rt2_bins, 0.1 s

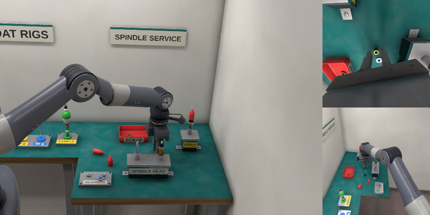R 689 155 34, -1 0 -100, -4 -100 0, 26. Base. Camera 186 -1042 921, 34 81 -48, 93 -36 6

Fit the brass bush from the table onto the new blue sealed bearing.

0 128 128 126 128 128 128 194 128 128 128
